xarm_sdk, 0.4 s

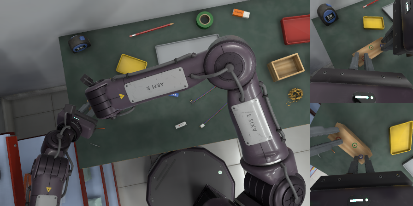R 520 -189 72, 1 0 -100, 7 -100 0, 18. L 584 -130 75, 10 -64 -76, -99 -16 0, 14. Camera 355 -184 950, 7 -8 -99, -83 -56 -1
right.set_servo_cartesian([519.9, -189.4, 72.0, 179.9, -0.4, 4.0])
right.set_gripper_position(138)
left.set_servo_cartesian([583.7, -129.8, 75.4, 179.8, -40.7, -80.5])
left.set_gripper_position(112)

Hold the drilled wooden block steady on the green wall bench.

right.set_servo_cartesian([520.1, -189.5, 70.3, 180.0, -0.3, 4.0])
right.set_gripper_position(93)
left.set_servo_cartesian([583.5, -128.8, 64.8, 179.6, -39.8, -80.2])
